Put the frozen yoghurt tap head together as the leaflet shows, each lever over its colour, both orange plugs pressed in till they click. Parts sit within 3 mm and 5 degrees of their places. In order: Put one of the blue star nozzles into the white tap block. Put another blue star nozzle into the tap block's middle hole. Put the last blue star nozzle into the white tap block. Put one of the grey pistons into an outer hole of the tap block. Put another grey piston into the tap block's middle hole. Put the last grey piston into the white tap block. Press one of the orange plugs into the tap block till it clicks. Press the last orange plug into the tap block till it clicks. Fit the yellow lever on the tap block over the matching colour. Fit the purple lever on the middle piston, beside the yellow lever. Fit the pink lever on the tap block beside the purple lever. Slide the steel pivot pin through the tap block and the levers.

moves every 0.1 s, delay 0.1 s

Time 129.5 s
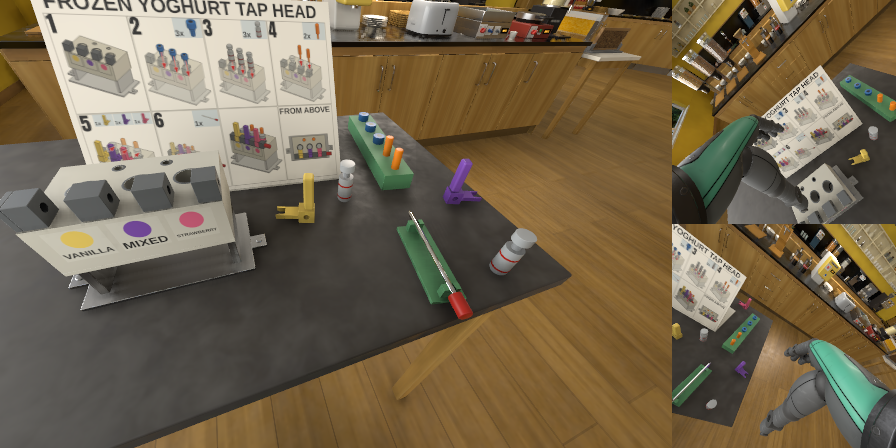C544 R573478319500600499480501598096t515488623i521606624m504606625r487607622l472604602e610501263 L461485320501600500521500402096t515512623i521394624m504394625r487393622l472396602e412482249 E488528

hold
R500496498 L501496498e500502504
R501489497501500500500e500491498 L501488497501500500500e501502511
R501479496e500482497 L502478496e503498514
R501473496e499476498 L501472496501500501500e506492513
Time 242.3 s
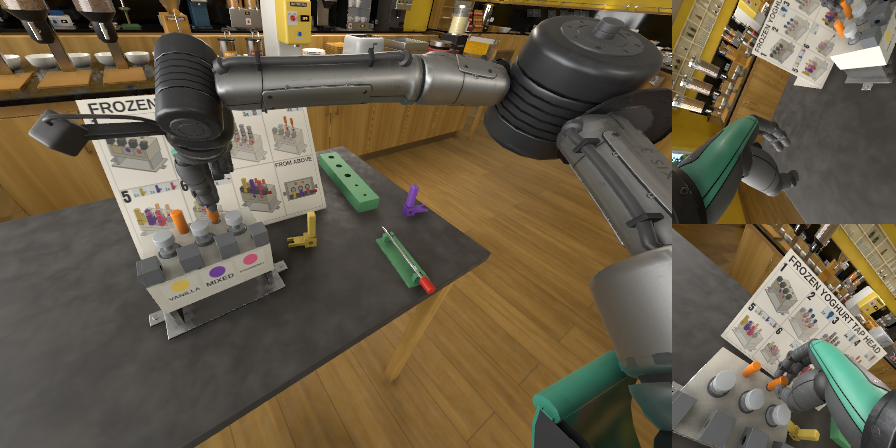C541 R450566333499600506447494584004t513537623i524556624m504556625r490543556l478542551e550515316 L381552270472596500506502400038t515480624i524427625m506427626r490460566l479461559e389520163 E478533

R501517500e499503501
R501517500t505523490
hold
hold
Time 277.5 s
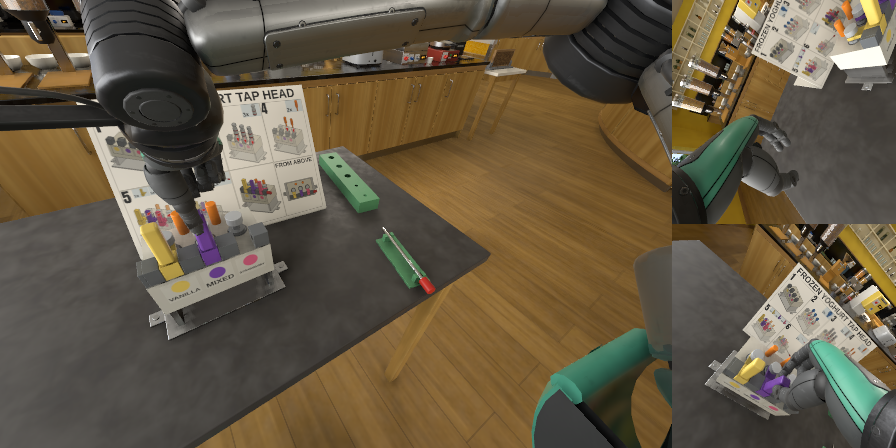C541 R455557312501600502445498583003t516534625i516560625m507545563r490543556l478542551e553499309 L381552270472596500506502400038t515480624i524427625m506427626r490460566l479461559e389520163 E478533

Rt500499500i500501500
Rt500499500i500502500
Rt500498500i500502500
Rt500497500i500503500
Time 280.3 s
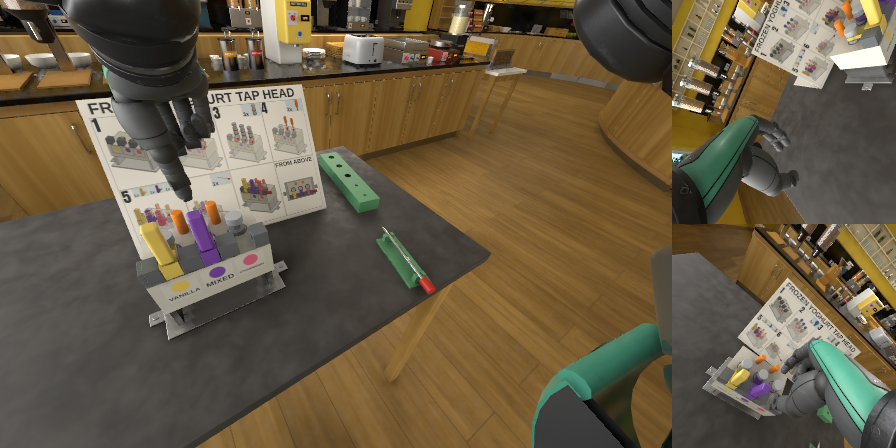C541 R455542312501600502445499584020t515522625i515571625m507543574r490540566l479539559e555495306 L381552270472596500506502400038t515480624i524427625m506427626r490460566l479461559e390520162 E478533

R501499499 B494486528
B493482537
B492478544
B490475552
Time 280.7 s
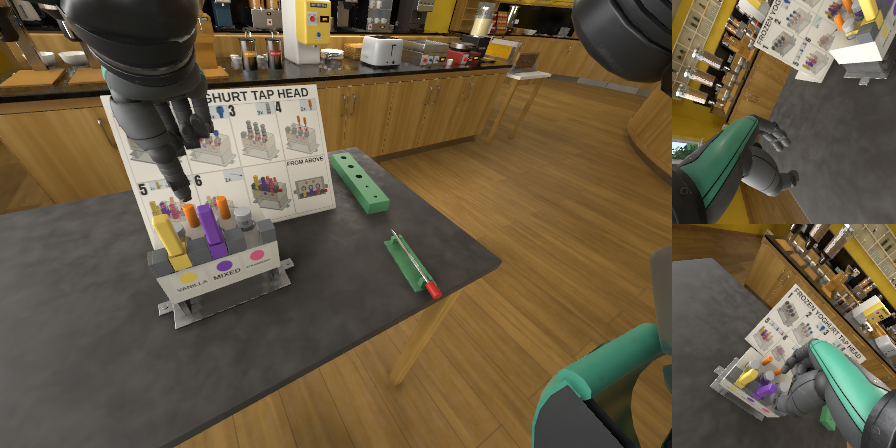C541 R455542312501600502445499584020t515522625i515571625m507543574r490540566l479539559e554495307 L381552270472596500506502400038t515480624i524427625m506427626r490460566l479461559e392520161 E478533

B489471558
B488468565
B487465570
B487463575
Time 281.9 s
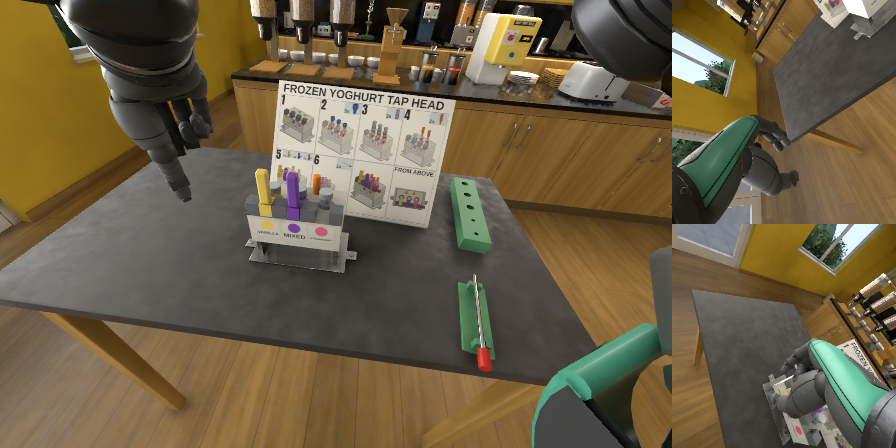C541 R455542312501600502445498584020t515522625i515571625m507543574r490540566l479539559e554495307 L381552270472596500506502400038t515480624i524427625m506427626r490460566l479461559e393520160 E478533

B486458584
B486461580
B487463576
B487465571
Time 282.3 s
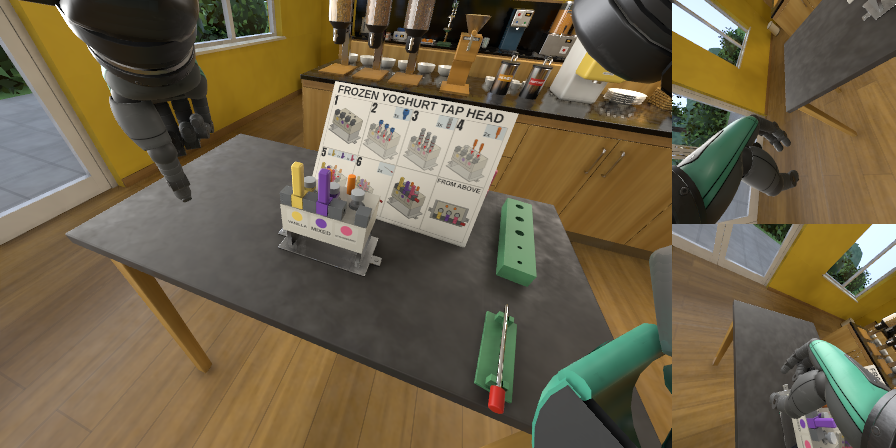C541 R455542312501600502445498584020t515522625i515571625m507543574r490540566l479539559e553495307 L381552270472596500506502400038t515480624i524427625m506427626r490460566l479461559e393520160 E478533

B488467566
B489470560
B490474554
B491478546
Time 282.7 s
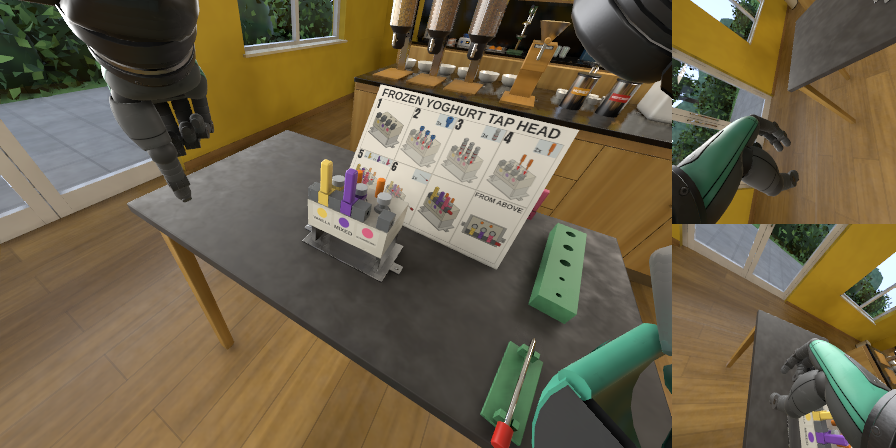C541 R455542312501600502445498584020t515522625i515571625m507543574r490540566l479539559e554495307 L381552270472596500506502400038t515480624i524427625m506427626r490460566l479461559e391520161 E478533

B493481538
B494485530
B496489523
B497494514
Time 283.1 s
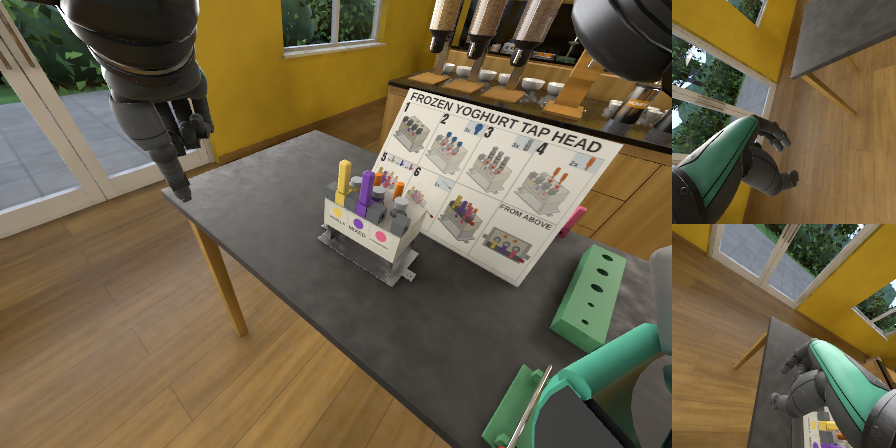C541 R455542312501600502445498584020t515522625i515571625m507543574r490540566l479539559e554495306 L381552270472596500506502400038t515480624i524427625m506427626r490460566l479461559e390520162 E478533

hold
hold
hold
hold
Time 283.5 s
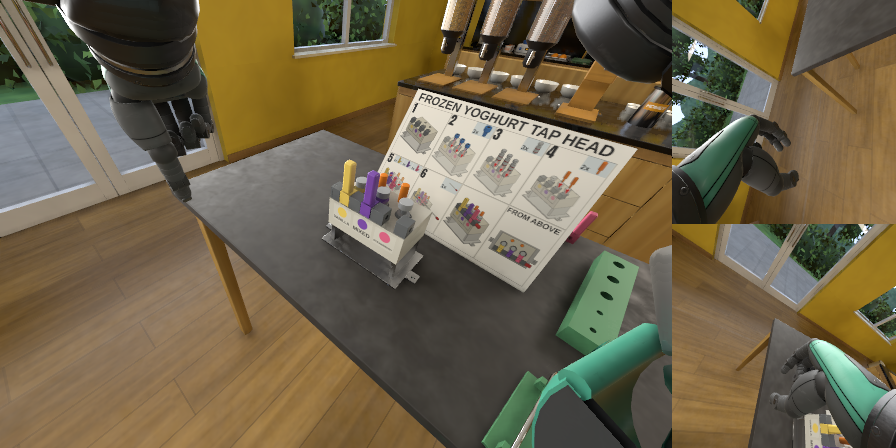C541 R455542312501600502445498584020t515522625i515571625m507543574r490540566l479539559e554495306 L381552270472596500506502400038t515480624i524427625m506427626r490460566l479461559e390520163 E478533

hold
hold
hold
hold
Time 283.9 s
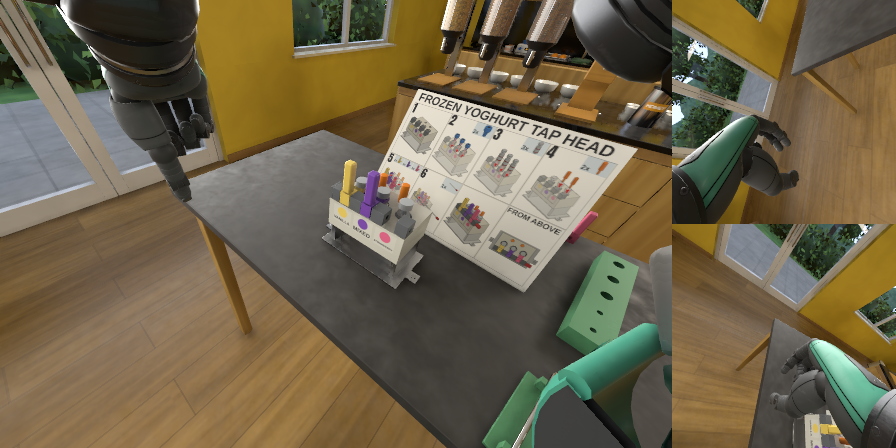C541 R455542312501600502445498584020t515522625i515571625m507543574r490540566l479539559e554495306 L381552270472596500506502400038t515480624i524427625m506427626r490460566l479461559e389520163 E478533

E496501
E478502
E448504
E419506
E405507
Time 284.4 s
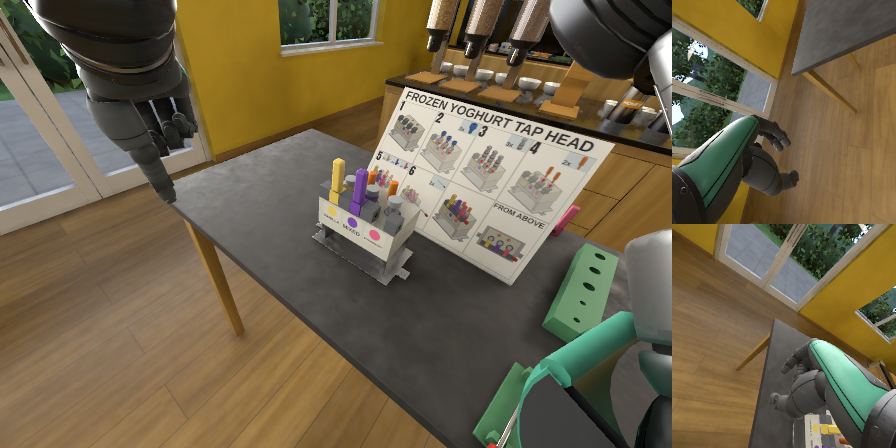C541 R446542307501600502436498577020t515522625i515571625m507543574r490540566l479539559e545495311 L378552258472596497517502401038t515480624i524427625m506427626r490460566l479461559e397520152 E472534

E415506
E444504
hold
hold
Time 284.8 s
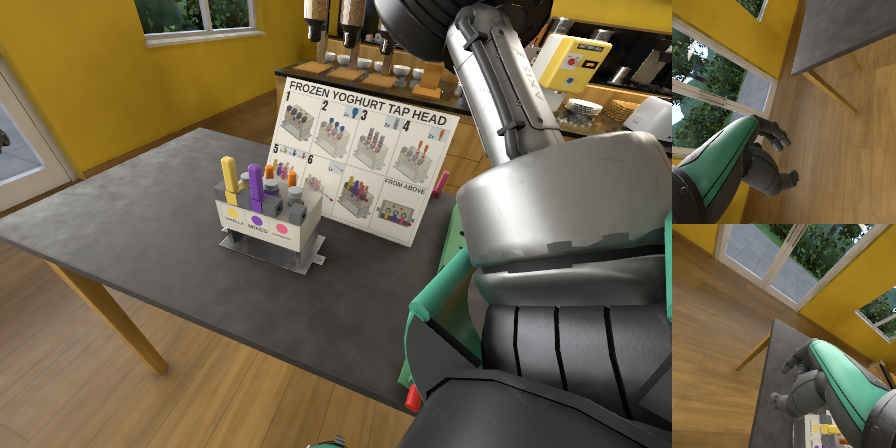C541 R424542287500600503415498553020t515522625i515571625m507543574r490540566l479539559e516495322 L374552218475596488547502412038t515480624i524427625m506427626r490460566l479461559e427520124 E453535

hold
hold
hold
hold
R508499508t500498500i500503500
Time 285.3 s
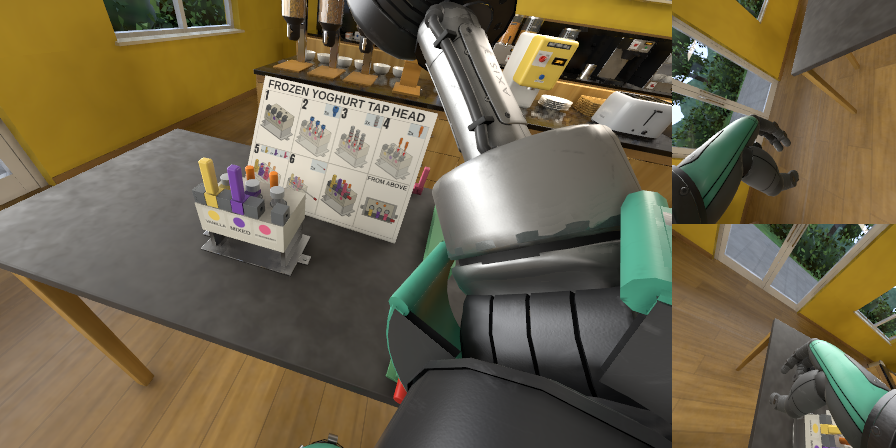C541 R422542285500600503414498551020t515522625i515571625m507543574r490540566l479539559e514495323 L375552215475596488549502413038t515480624i524427625m506427626r490460566l479461559e429520122 E452535

R517497517501499500500t500493500i500507500
R529495529
R537494536501499499500e544511517
R541494541501498498500e551514516
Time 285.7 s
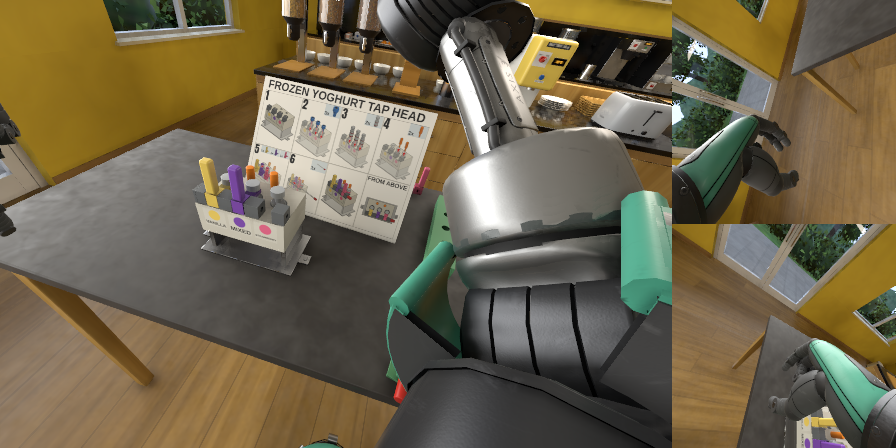C541 R433540296500600504413498550029t515516625i515578625m507543574r490540566l479539559e527498329 L375552215475596488549502413038t515480624i524427625m506427626r490460566l479461559e429520122 E452535

R541494541502498498500e552517513
R541494541502498499500e552521510
R541494540502499499500e549523506
R541493541502499499500e547524502
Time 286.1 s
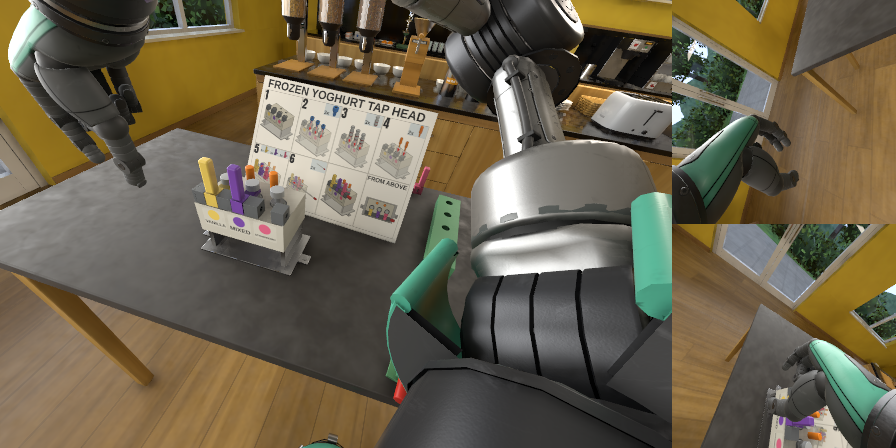C541 R449538313501600506412498548030t515515625i515578625m507543574r490540566l479539559e549507333 L375552215475596488549502413038t515480624i524427625m506427626r490460566l479461559e429520122 E452535

R541494541502498498500e544525499
R540493541e541524496
R540493541501498498500
R540494541502498499500
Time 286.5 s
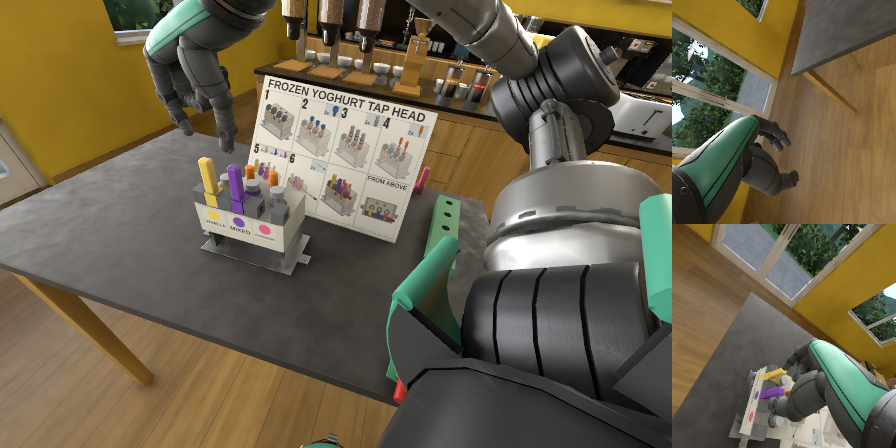C541 R466535330502600508411498545030t515515625i515578625m507543574r490540566l479539559e566517332 L375552215475596488549502413038t515480624i524427625m506427626r490460566l479461559e429520122 E452535

R541494541502499499500
R541494541502499499500
R541493541502499498500
R540494541502498498500
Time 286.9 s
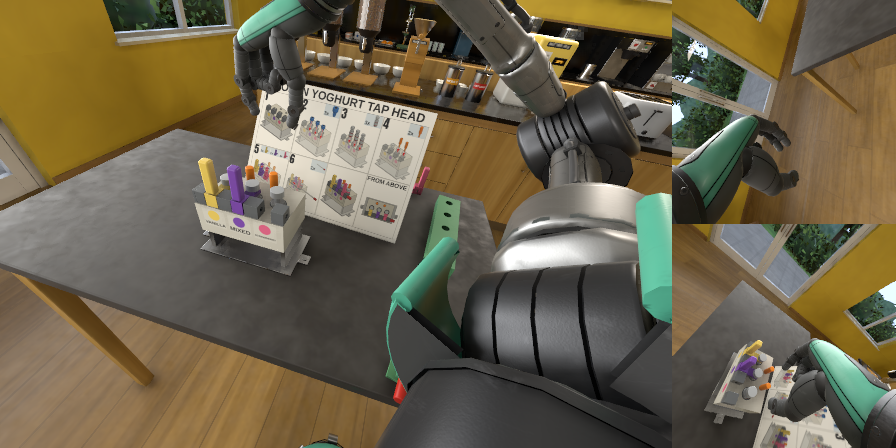C541 R483533347503599510410498543030t515515625i515578625m507543574r490540566l479539559e577527328 L375552215475596488549502413038t515480624i524427625m506427626r490460566l479461559e429520122 E452535

R540494541
R540494541501498499500
R541493541502498499500
R541493541
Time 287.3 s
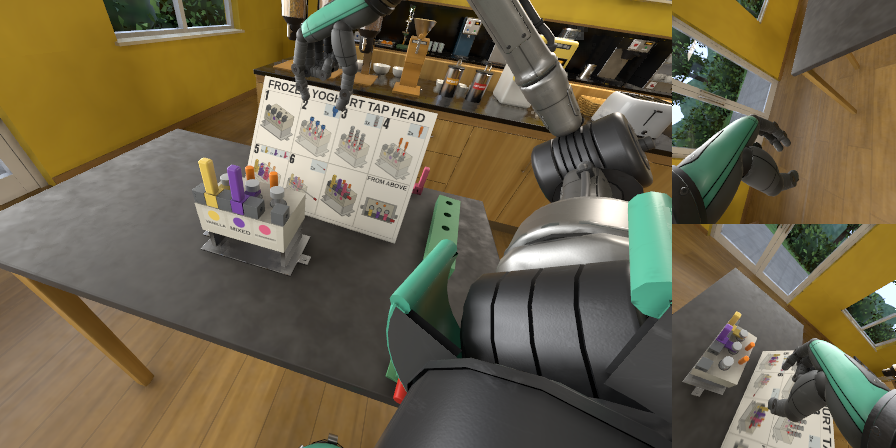C541 R499530364504599512409499541030t515515625i515578625m507543574r490540566l479539559e583532324 L375552215475596488549502413038t515480624i524427625m506427626r490460566l479461559e429520122 E452535

R541494541502499498500
R540494542502498498500
R540494542
R541496541502499499500
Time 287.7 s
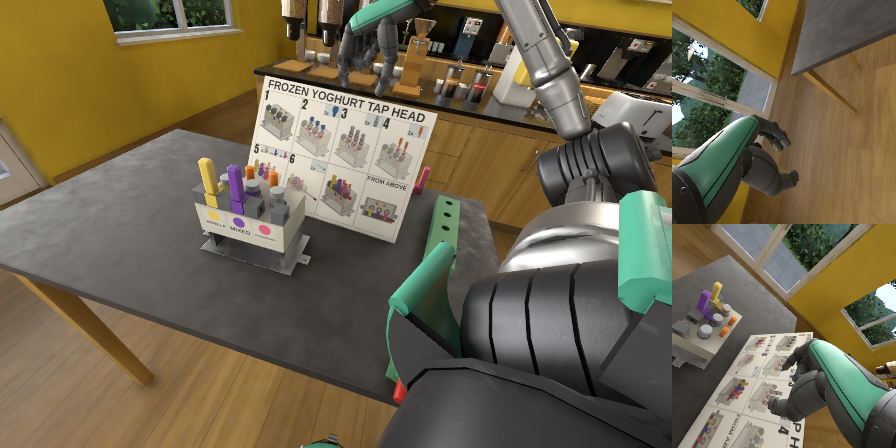C541 R516528382505599514408499539030t515515625i515578625m507543574r490540566l479539559e584533324 L375552215475596488549502413038t515480624i524427625m506427626r490460566l479461559e429520122 E452535

R542499540503498499500
R542506537
R542514534502498499500
R541524530502498498500
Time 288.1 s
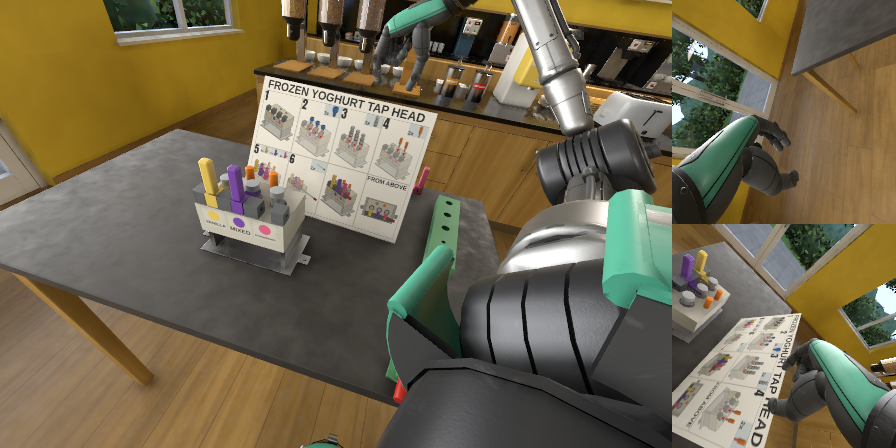C541 R533530397505599516407499536030t515515625i515578625m507543574r490540566l479539559e584533324 L375552215475596488549502413038t515480624i524427625m506427626r490460566l479461559e429520122 E452535

R540532526503498498500
R537539520e509515493 Le500500500
R535543516502499499500e510517491
R533545513502498500500e509517491
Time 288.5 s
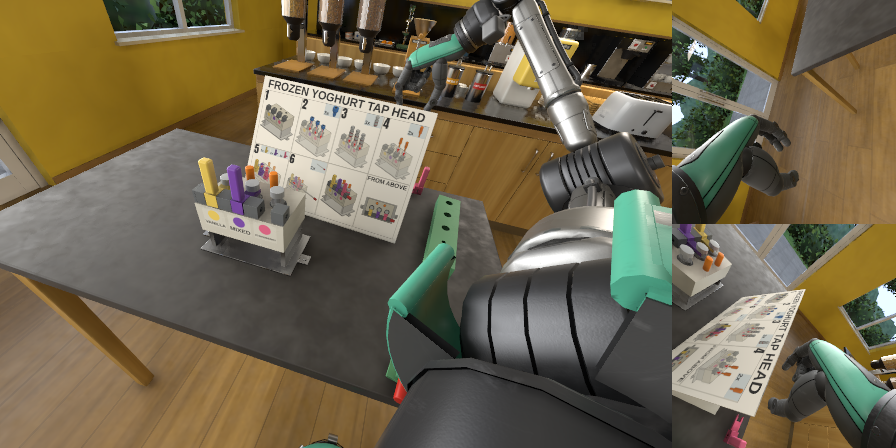C541 R549545406506598519406500534030t515515625i515578625m507543574r490540566l479539559e587538321 L375552215475596488549502413038t515480624i524427625m506427626r490460566l479461559e429520122 E452535

R533546512502498499500
R532546512
R532546512502499499500
R532546512502498499500
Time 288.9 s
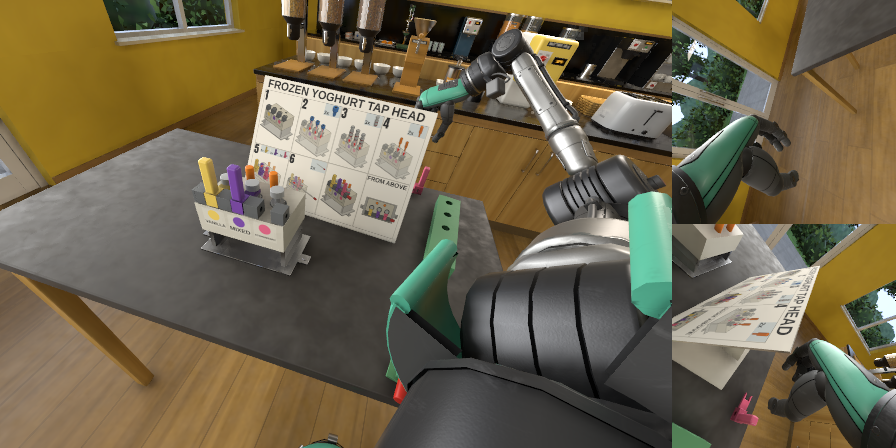C541 R563564412507597521405500532030t515515625i515578625m507543574r490540566l479539559e590542318 L375552215475596488549502413038t515480624i524427625m506427626r490460566l479461559e429520122 E452535

R531544512
R525535509501499500500
R518525506501499500500
R509512503
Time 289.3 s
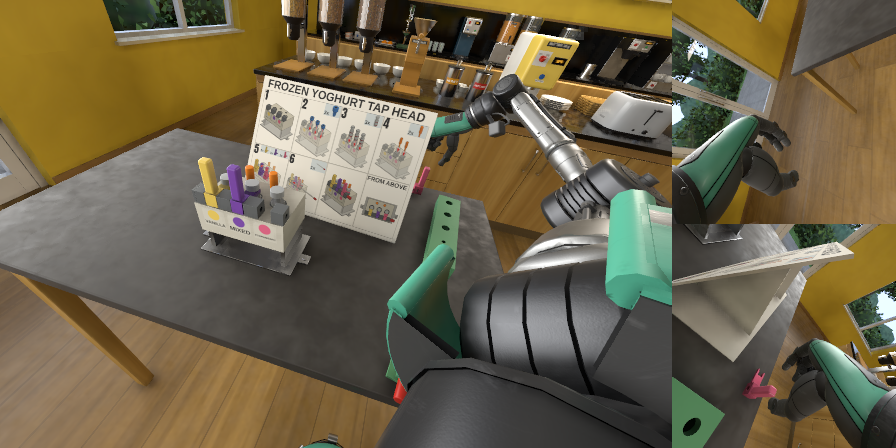C541 R573579415507597523405500530030t515515625i515578625m507543574r490540566l479539559e590542318 L375552215475596488549502413038t515480624i524427625m506427626r490460566l479461559e429520122 E452535

R503504501501500499500
R499499500
R499499500
hold
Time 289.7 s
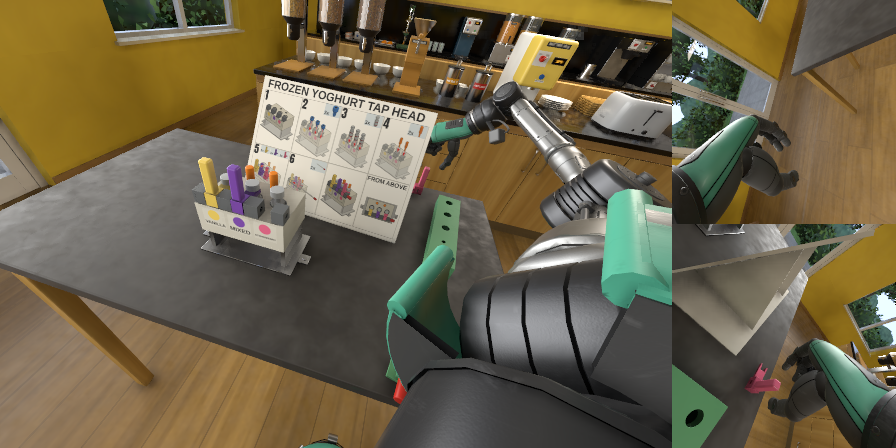C541 R574580416508597524405500530030t515515625i515578625m507543574r490540566l479539559e590542318 L375552215475596488549502413038t515480624i524427625m506427626r490460566l479461559e429520122 E452535

hold
R500504503t500508500i500495500
R500507505
R500509506t500507500i500495500
R501509506500500501500t500504500i500495500
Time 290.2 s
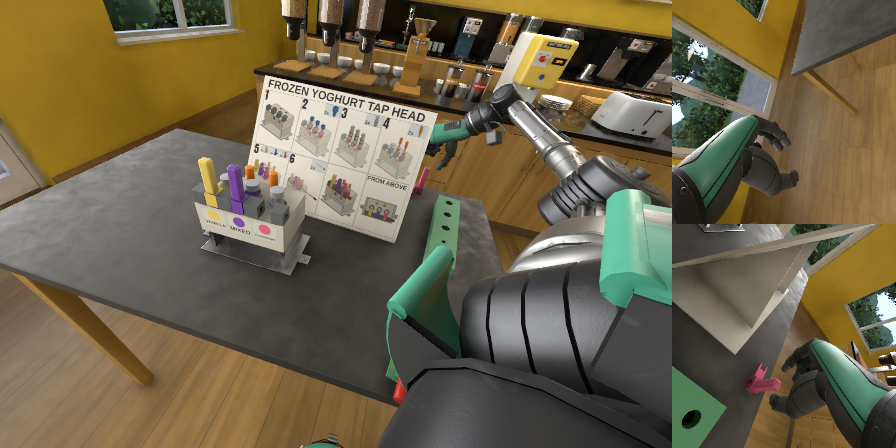C541 R574582418508597524405500530020t515523625i515573625m507543574r490540566l479539559e589541319 L375552215475596488549502413038t515480624i524427625m506427626r490460566l479461559e429520122 E452535

R500512504t500504499r500500499
R500513501t500501500i500498500r501500500
R500511500i500498500
R500507500t500499500
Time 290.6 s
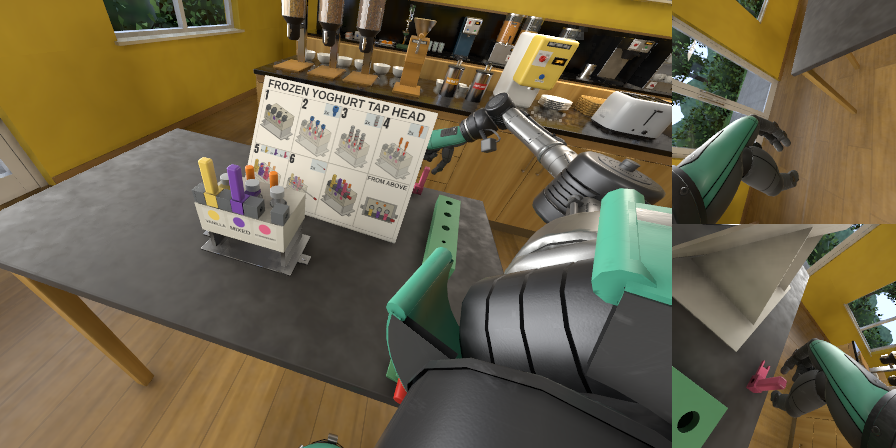C541 R574587419507597524405500530016t515525625i515570626m507543574r491540566l479539559e588541320 L375552215475596488549502413038t515480624i524427625m506427626r490460566l479461559e429520122 E452535

Ri500499500r499500500
Rr499500500
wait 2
Rt500505500i500494500
hold
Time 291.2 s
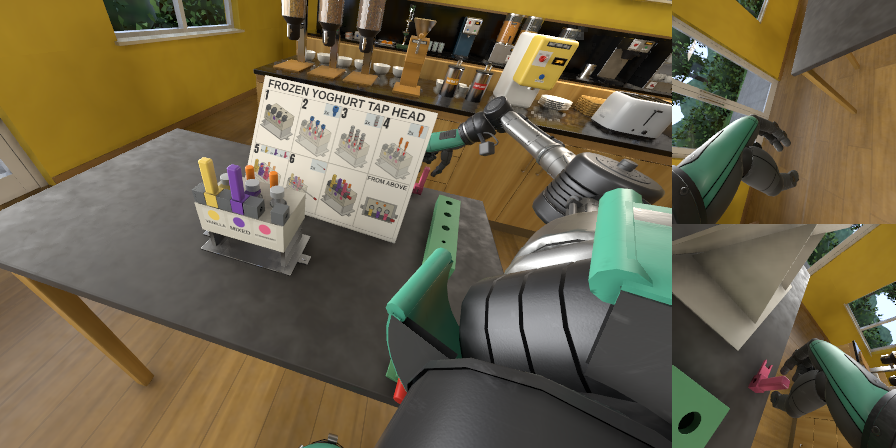C541 R574588419507597524405500530016t515525624i515569626m507543574r490540566l479539560e588541320 L375552215475596488549502413038t515480624i524427625m506427626r490460566l479461559e429520122 E452535

Rt500505500i500494500
Rt500504500i501494500
Rt500504500i501494500
Rt500504500i501494500
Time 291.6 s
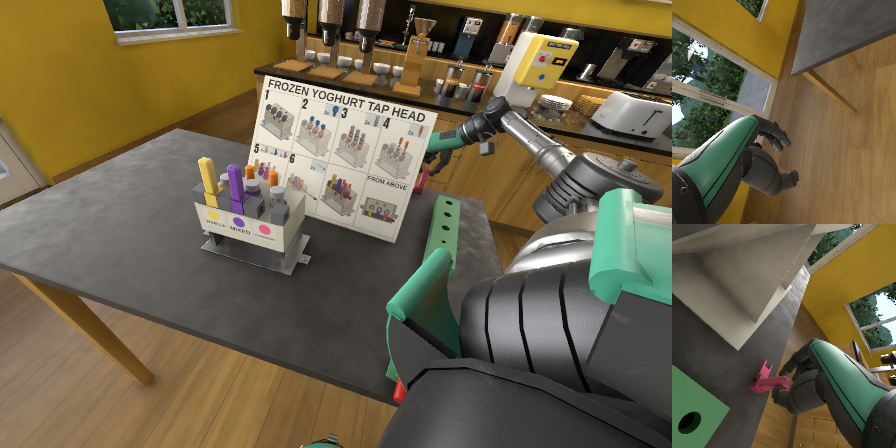C541 R574588419507597524405500530006t515531624i516561626m507543574r490540566l479539560e588541320 L375552215475596488549502413038t515480624i524427625m506427626r490460566l479461559e429520122 E452535

Rt500501499i500497499
Rt501506498i501494497m500500499r500500499l500500499
Rt501510497i502490496m500500497r500500497l500500497
Rt501512496i502489496l501500497
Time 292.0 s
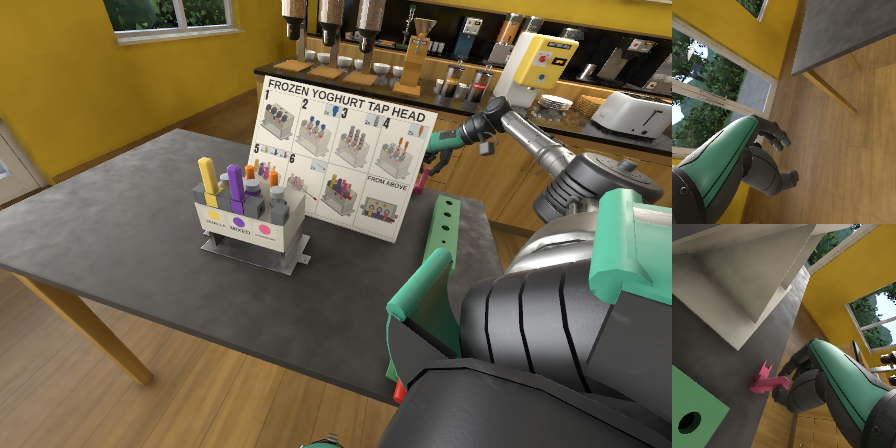C541 R574588419507597524405500530004t515531624i516559625m507543573r490540566l479539559e588541320 L375552215475596488549502413038t515480624i524427625m506427626r490460566l479461559e429520122 E452535

Rm500500497r500500497
Rt501511497m500500497r500500497l501501498
Rm500500497l500500498
Rm500500497r500500497l500500498
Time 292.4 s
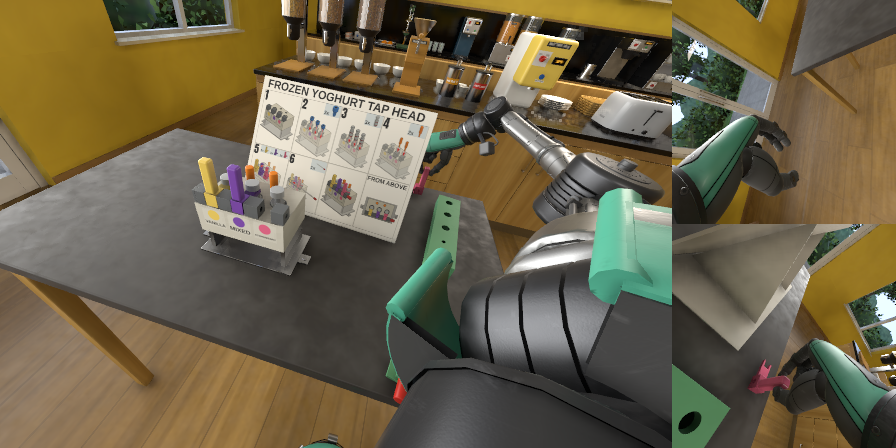C541 R574588419507597524405500530003t515532624i516558625m507544569r490540562l479540556e588541320 L375552215475596488549502413038t515480624i524427625m506427626r490460566l479461559e429520122 E452535

Rm500500497l500500498
Rm500500497r500501497l500501498
hold
Rm500501497r500501498l500501498
hold
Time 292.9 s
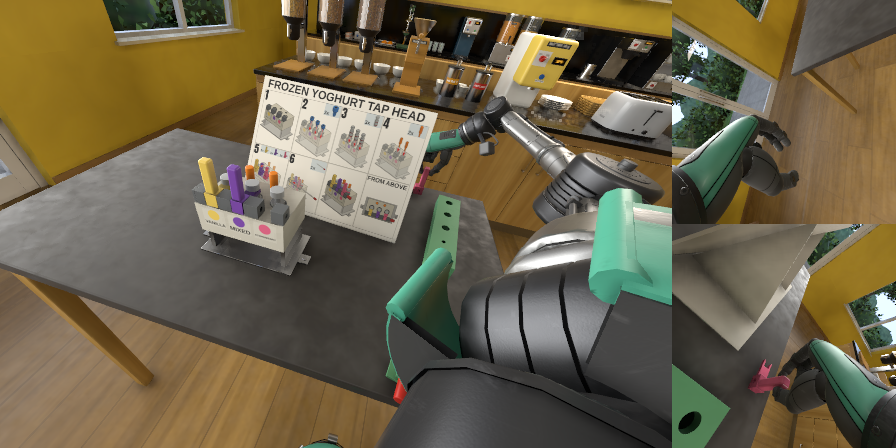C541 R574588419507597524405500530004t515532624i516558625m507544565r490541558l478541553e588541320 L375552215475596488549502413038t515480624i524427625m506427626r490460566l479461559e429520122 E452535

hold
Rr500501499l500501499
R500498500
R500493499
R500484499i501490497r499501499
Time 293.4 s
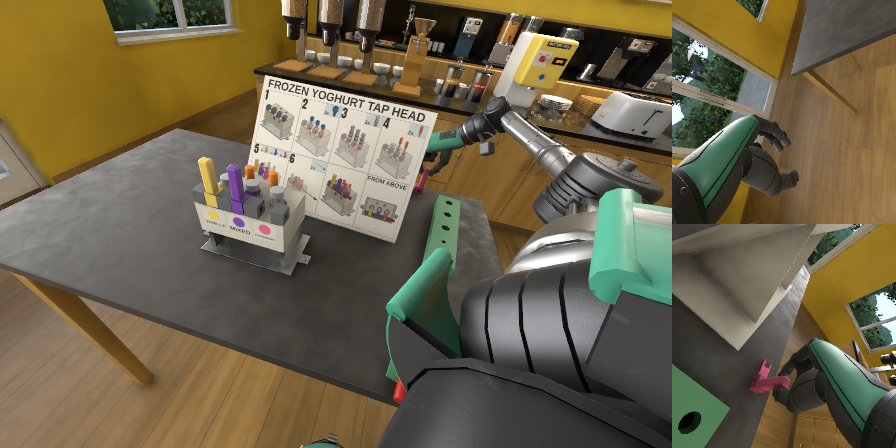C541 R574587419507597524405500530004t515532624i516558625m507545563r490542557l478542551e588541320 L375552215475596488549502413038t515480624i524427625m506427626r490460566l479461559e429520122 E452535

R499474498
R497464497
R493457494500501500500
R489451490500502499500e501502498
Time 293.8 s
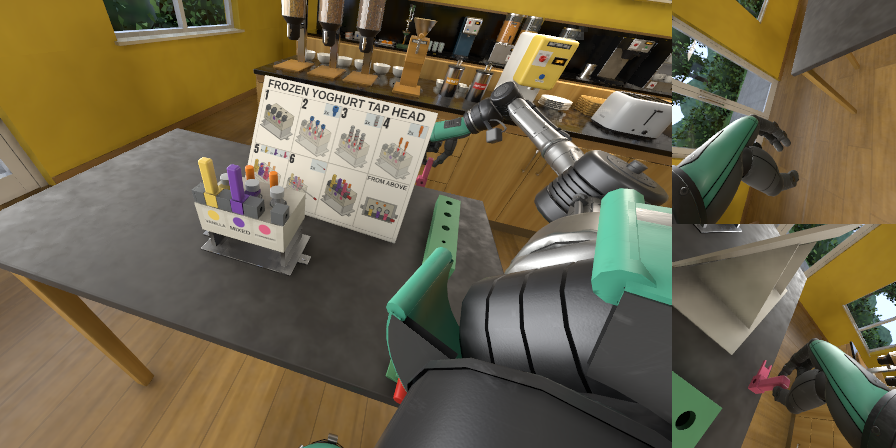C541 R573576418507597524405499530004t515533624i516559625m507545563r489542556l478542551e588540320 L375552215475596488549502413038t515480624i524427625m506427626r490460566l479461559e429520122 E452535

R487448487500502499500
R485446486500502500500
R485447485499503500500
R485446485
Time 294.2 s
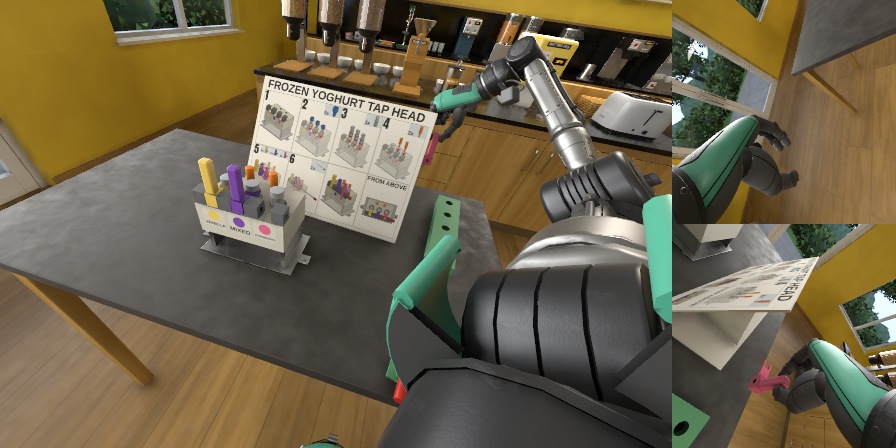C541 R568555413508597524406500533004t515533624i516559625m507545563r489542556l478542551e588540320 L375552215475596488549502413038t515480624i524427625m506427626r490460566l479461559e429520122 E452535

R484447486500502500500
R484448486500502500500
R482449484499503500500
R478451480499503500500
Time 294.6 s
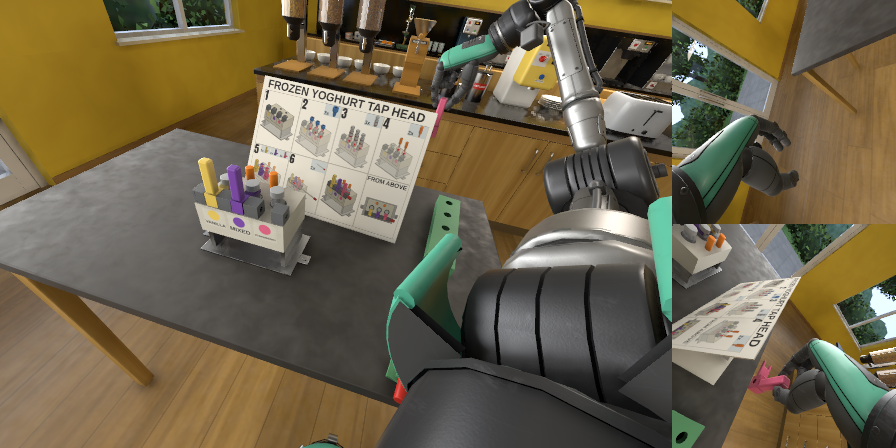C541 R561533407508597524407499536004t515533624i516559625m507545563r489542556l478542551e585534323 L375552215475596488549502413038t515480624i524427625m506427626r490460566l479461559e429520122 E452535

R473458475500503500500
R468466471500503499500
R464475467
R461483464500502500500
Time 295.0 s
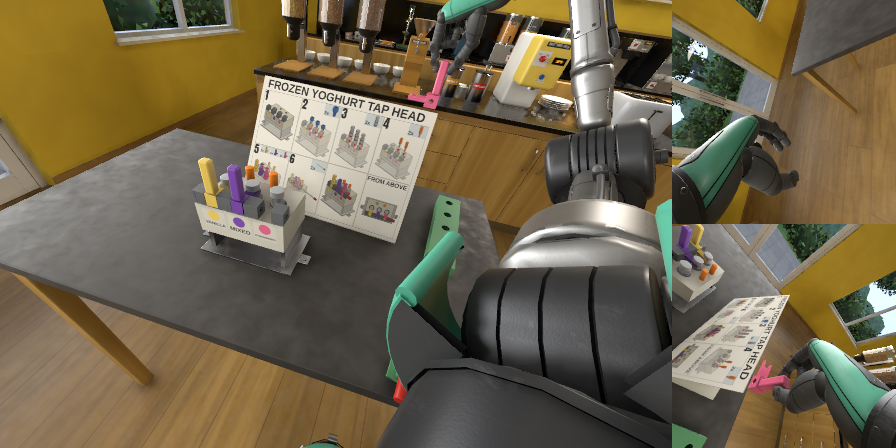C541 R550517396510597523408500540004t515533624i516559625m507545563r489542556l478542551e584531324 L375552215475596488549502413038t515480624i524427625m506427626r490460566l479461559e429520122 E452535

R460492462499503500500
R459498462499503501500
R458503462499502501500
R458508462500502500500
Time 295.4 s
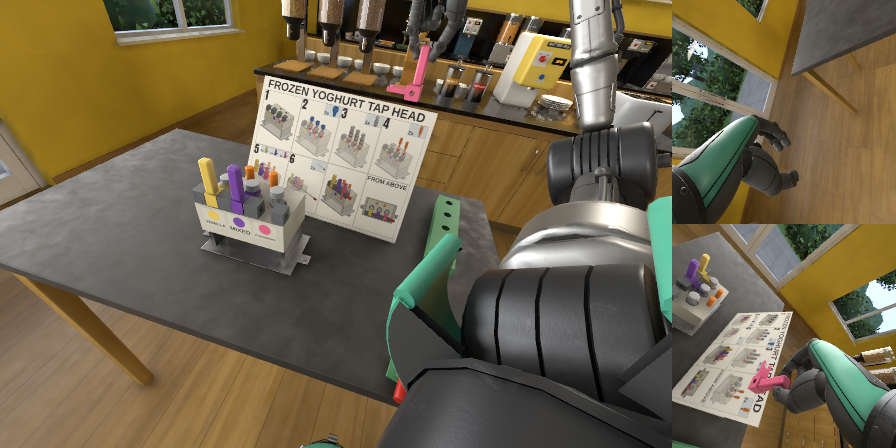C541 R533514380511597523410500544004t515533624i516559625m507545563r489542556l478542551e585533323 L375552215475596488549502413038t515480624i524427625m506427626r490460566l479461559e429520122 E452535

R460514463499503500500
R461520465
R463526467499502501500e502509498 Le500499500
R466532469500502501500
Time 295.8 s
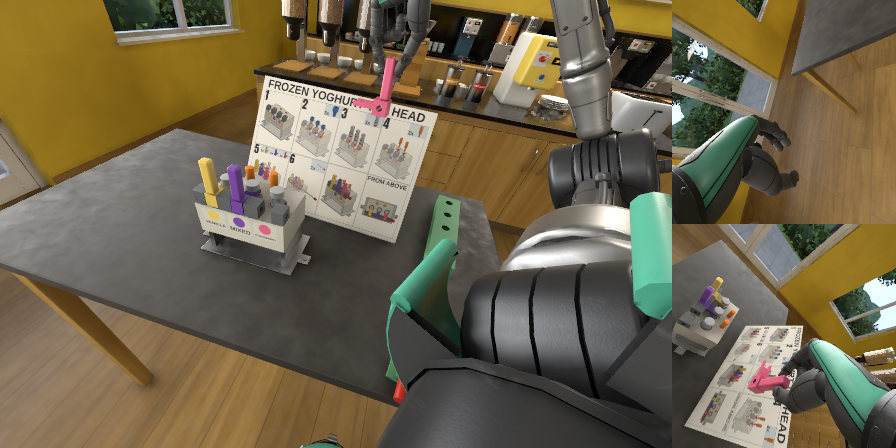C541 R517521365512597522412500547004t515533624i516559625m507545563r489542556l478542551e586535322 L375552215475596488549502413038t515480624i524427625m506427626r490460566l479461559e429520122 E452535

R469536471500503501500
R471540473
R475535477499502500500
R481526483
